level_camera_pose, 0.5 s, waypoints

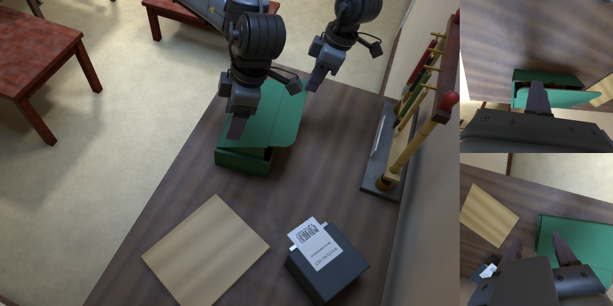R 7 572 450, -20 98 -6, -2 6 100, 62. L 197 612 590, -25 96 -10, -26 -17 -95, 0. Base. Camera 760, 0 84 54, 100 0 0
R502643363480598494498506600062 L549653398475596490474483405000 B500500500

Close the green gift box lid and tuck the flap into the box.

R501657386502598480481520596094 L552668397475596490474484405000
